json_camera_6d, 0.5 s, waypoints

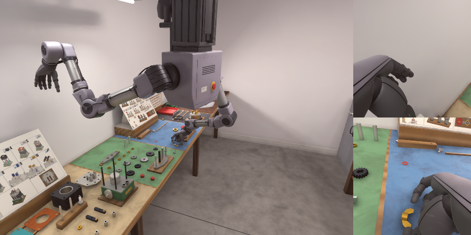R -1 213 1692, -28 96 1, -67 -20 72, 26, tips 16 18 108, 23 75 110, 5 44 74, -11 40 66, -27 37 59. L -646 -152 1122, 0 94 35, 80 21 -56, 96, tips 15 12 123, 26 -105 124, 5 -106 125, -16 -106 122, -40 -102 103. Base. Camera 1618, 0 -94 -35
{"right": {"position": [-0.001, 0.213, 1.692], "rotation": [-0.690, -0.195, -0.697, -0.668, -0.199, 0.717], "gripper": 0.026, "thumb": [0.016, 0.018, 0.108], "index": [0.023, 0.075, 0.110], "middle": [0.005, 0.044, 0.074], "ring": [-0.011, 0.040, 0.066], "little": [-0.027, 0.037, 0.059]}, "left": {"position": [-0.646, -0.152, 1.122], "rotation": [0.602, -0.276, 0.749, 0.798, 0.211, -0.564], "gripper": 0.096, "thumb": [0.015, 0.012, 0.123], "index": [0.026, -0.105, 0.124], "middle": [0.005, -0.106, 0.125], "ring": [-0.016, -0.106, 0.122], "little": [-0.040, -0.102, 0.103]}, "base": [0.000, 0.000, 0.000]}

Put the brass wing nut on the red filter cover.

{"right": {"position": [-0.002, 0.228, 1.697], "rotation": [-0.697, -0.190, -0.692, -0.660, -0.207, 0.722], "gripper": 0.026, "thumb": [0.016, 0.019, 0.108], "index": [0.024, 0.075, 0.110], "middle": [0.005, 0.044, 0.074], "ring": [-0.012, 0.040, 0.065], "little": [-0.027, 0.037, 0.058]}, "left": {"position": [-0.646, -0.151, 1.123], "rotation": [0.602, -0.276, 0.749, 0.798, 0.211, -0.564], "gripper": 0.096, "thumb": [0.015, 0.012, 0.123], "index": [0.026, -0.105, 0.124], "middle": [0.005, -0.106, 0.125], "ring": [-0.016, -0.106, 0.122], "little": [-0.040, -0.102, 0.103]}, "base": [0.000, 0.000, 0.000]}
